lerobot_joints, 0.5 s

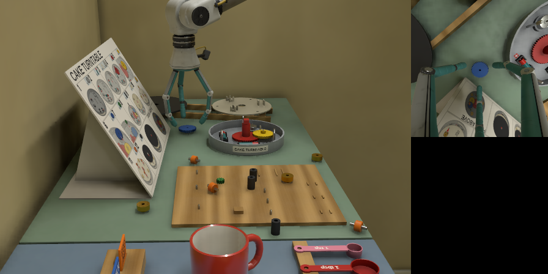R joints 98 78 -117 85 93 -70 -76, 474 -643 39, -1 1 -100, 14 99 0, 73, tips 0 -43 199, 37 21 199, -37 21 199. Torso joints 408. Base. Camera 910 558 459, -36 -87 -35, -92 38 -1
{"j1.pos": 97.9, "j2.pos": 78.3, "j3.pos": -117.4, "j4.pos": 85.0, "j5.pos": 93.4, "j6.pos": -70.0, "j7.pos": -76.1, "grip.pos": 42, "thumb_x.pos": 0.0, "thumb_y.pos": -43.2, "thumb_z.pos": 198.9, "index_x.pos": 37.0, "index_y.pos": 21.5, "index_z.pos": 199.4, "middle_x.pos": -37.0, "middle_y.pos": 21.1, "middle_z.pos": 199.1, "t1.pos": 408.5, "forward.pos": 0.0, "left.pos": 0.0, "turn_left.pos": 0.0}

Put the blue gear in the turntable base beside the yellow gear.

{"j1.pos": 97.6, "j2.pos": 78.5, "j3.pos": -117.5, "j4.pos": 85.3, "j5.pos": 93.0, "j6.pos": -69.4, "j7.pos": -75.8, "grip.pos": 42, "thumb_x.pos": 0.0, "thumb_y.pos": -43.4, "thumb_z.pos": 198.9, "index_x.pos": 37.3, "index_y.pos": 21.6, "index_z.pos": 199.4, "middle_x.pos": -37.4, "middle_y.pos": 21.2, "middle_z.pos": 199.1, "t1.pos": 408.6, "forward.pos": 0.1, "left.pos": -0.1, "turn_left.pos": 0.0}
